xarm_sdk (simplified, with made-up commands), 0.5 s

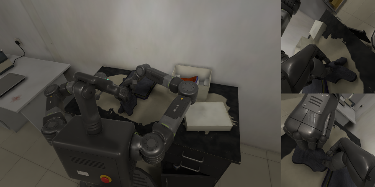R 518 21 115, -8 3 -100, 12 99 2, 3, tips 16 30 125, 18 52 126, 6 45 63, -10 43 56, -22 42 51. L 435 33 118, 23 -5 -97, 13 99 -2, 3, tips 12 -29 125, 17 -49 125, 6 -45 63, -10 -43 56, -22 -42 51. Base. Camera -209 -303 870, 68 23 -70, 22 -97 -10
right.set_servo_cartesian([518.2, 21.1, 115.5, 179.1, -5.0, 172.9])
right.set_gripper_position(30)
right.move_thumb(15.7, 30.2, 124.9)
right.move_index(17.5, 51.8, 125.8)
right.move_middle(6.5, 45.3, 63.2)
right.move_ring(-10.2, 43.3, 55.9)
right.move_little(-22.1, 41.8, 50.9)
left.set_servo_cartesian([434.5, 32.6, 117.9, -178.8, 13.3, 173.1])
left.set_gripper_position(24)
left.move_thumb(12.3, -29.1, 125.2)
left.move_index(17.0, -49.0, 124.7)
left.move_middle(6.3, -44.7, 62.9)
left.move_ring(-9.7, -43.0, 56.1)
left.move_little(-21.9, -42.0, 51.3)
base.move(0.0, 0.0, 0.0)

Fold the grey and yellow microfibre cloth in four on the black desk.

right.set_servo_cartesian([514.7, -10.6, 134.7, 179.2, -5.1, 173.0])
right.set_gripper_position(0)
right.move_thumb(15.6, 40.7, 122.7)
right.move_index(18.8, 40.0, 121.7)
right.move_middle(6.5, 44.3, 64.2)
right.move_ring(-10.3, 42.3, 56.9)
right.move_little(-21.4, 40.9, 51.2)
left.set_servo_cartesian([430.7, 0.1, 136.6, -178.8, 13.3, 173.1])
left.set_gripper_position(0)
left.move_thumb(15.3, -43.1, 122.2)
left.move_index(18.2, -39.2, 120.9)
left.move_middle(6.3, -44.7, 63.8)
left.move_ring(-10.7, -43.0, 57.0)
left.move_little(-21.0, -41.0, 51.4)
base.move(-0.1, 0.0, 0.0)
